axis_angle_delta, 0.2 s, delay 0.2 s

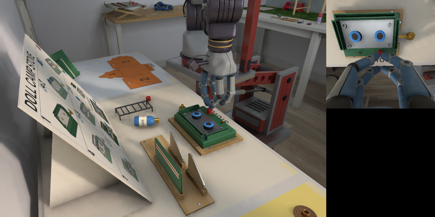R 550 346 64, 0 0 -100, -13 -99 0, 1, tips 18 -9 147, 18 8 147, -18 8 147, -18 -8 147. Base. Camera 985 760 393, -46 -73 -51, -84 55 -4

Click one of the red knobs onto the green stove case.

position: 0.0 0.0 -0.7; gripper: 0.0; thumb: 0.0 1.6 -0.7; index: 0.0 -2.1 -1.0; middle: 0.0 -2.2 -1.0; ring: 0.0 2.2 -1.0
